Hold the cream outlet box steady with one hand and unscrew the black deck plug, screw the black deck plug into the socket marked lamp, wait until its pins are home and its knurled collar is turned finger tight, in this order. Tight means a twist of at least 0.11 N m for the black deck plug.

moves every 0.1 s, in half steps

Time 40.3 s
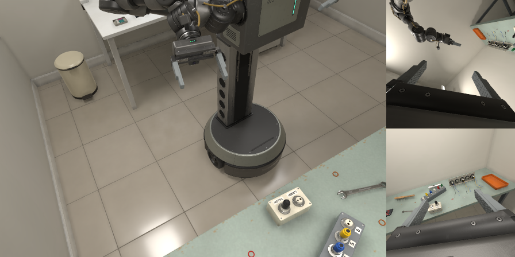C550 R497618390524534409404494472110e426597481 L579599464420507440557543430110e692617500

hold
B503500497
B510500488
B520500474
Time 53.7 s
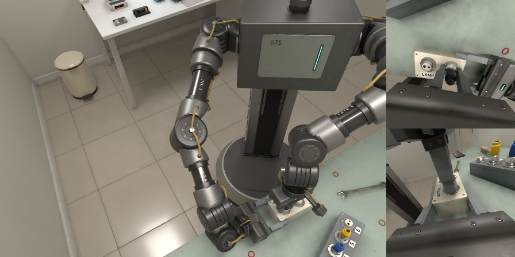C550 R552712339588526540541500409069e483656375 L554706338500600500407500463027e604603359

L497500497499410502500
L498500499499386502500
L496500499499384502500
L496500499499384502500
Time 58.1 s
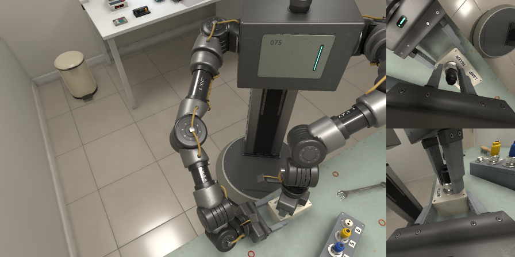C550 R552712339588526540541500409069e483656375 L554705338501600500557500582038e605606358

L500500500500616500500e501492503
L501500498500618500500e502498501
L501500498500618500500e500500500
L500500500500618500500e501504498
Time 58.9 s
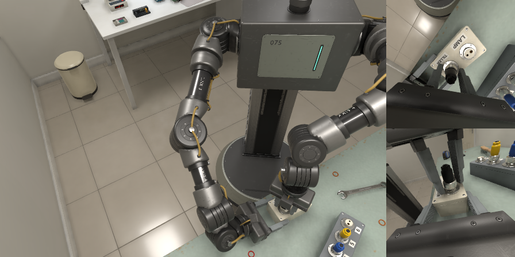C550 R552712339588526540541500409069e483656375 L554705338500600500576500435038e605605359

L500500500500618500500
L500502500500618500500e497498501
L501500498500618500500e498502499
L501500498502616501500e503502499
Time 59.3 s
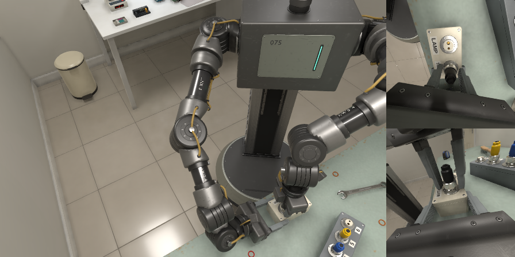C550 R552712339588526540541500409069e483656375 L554705338500600500513500401038e605604359

L501500498502618501500e500500500
L500500500500592500500
L500500500500548500500
hold
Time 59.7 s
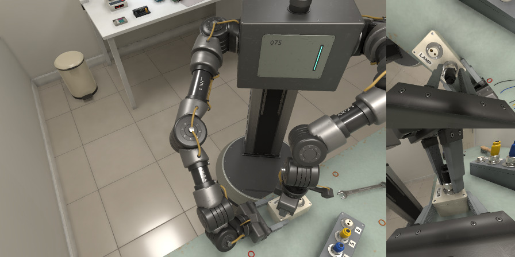C550 R552712339588526540541500409069e483656375 L554705338500600500452500412038e605603359

hold
hold
L500502500500500500479
hold
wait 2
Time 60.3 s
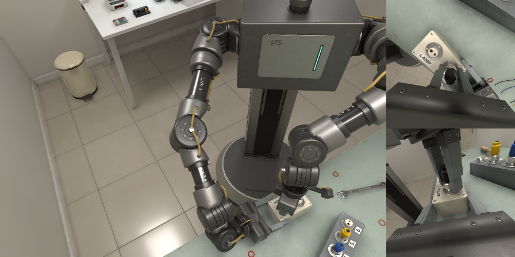C550 R552712339588526540541500409069e483656375 L554705338500600500452500412028e605604359

hold
hold
L499500497500474500500
L499500497500430500500
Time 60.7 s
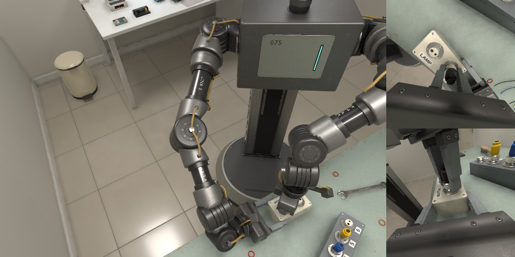C550 R552712339588526540541500409069e483656375 L554705338500600500457500410027e605604359

L499500497498396499500
L499500497498384499500
L499500497500384500500
L499500497500384500500
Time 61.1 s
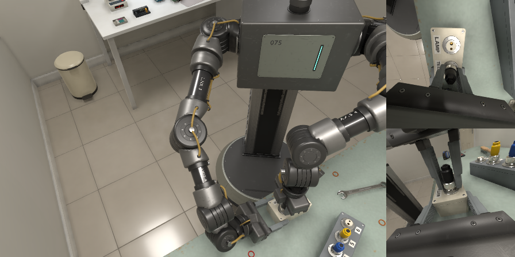C550 R552712339588526540541500409069e483656375 L554705338500600500532500405027e607610357

L499500497498382499500
L499500497498380499500
L501500498499382502500e506512495
L498500499499382502500e503502499
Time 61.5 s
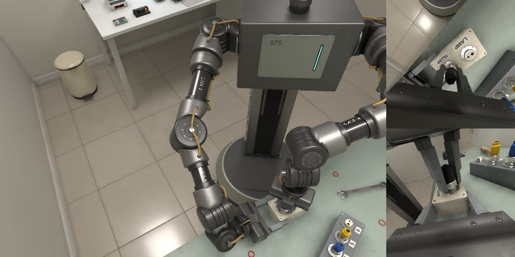C550 R552712339588526540541500409069e483656375 L554705338500600500592500460027e609615355

L498500499500382500500e500500500
L498500499500384500500e497498501
L498500499500382500500e497496501
L498500499500382500500e500500500
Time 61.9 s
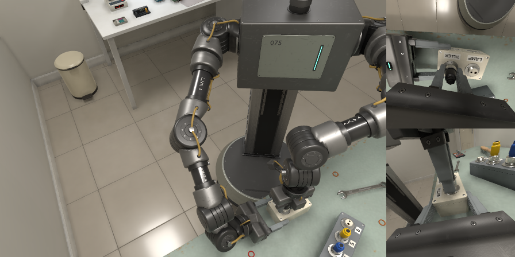C550 R552712339588526540541500409069e483656375 L554705338500600500591500541027e609614355

L498500499500382500500e497496501
L498500499500382500500
L498500499500382500500e500500500
L498500499500382500500e497498501
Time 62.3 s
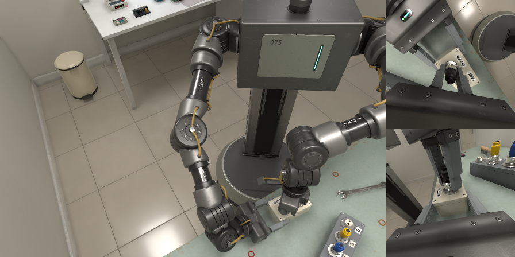C550 R552712339588526540541500409069e483656375 L554705338500600500531500595027e609615355

L499500497500382500500e497498501
L499500497500382500500e500500500
L499500497500382500500e500502500
L499500497500382500500e502496501
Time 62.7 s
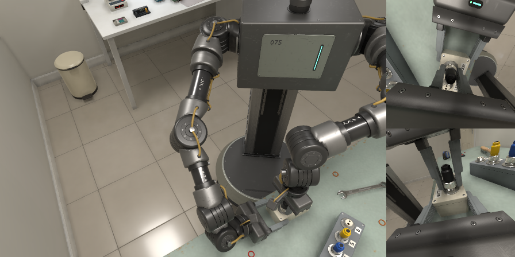C550 R552712339588525540541500409069e483656375 L554705338500600500450500587027e609614355

L499500497500406500500
L499500497500452500500
L499500497499486502500
hold
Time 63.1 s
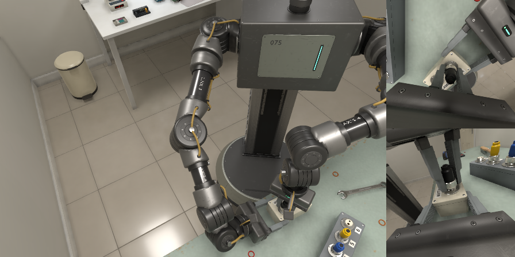C550 R552712339588526540541500409069e483656375 L554705338500600500419500558027e609615355

hold
L499500497500500500515
L499500497500500500511
hold
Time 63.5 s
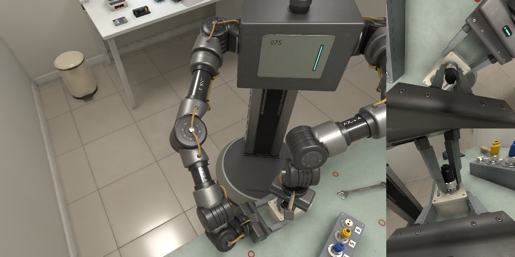C550 R552712339588526540541500409069e483656375 L554705338500600500418500558028e609615355

hold
L500500500500510500500
L500500500500548500500
L500500500500588500500
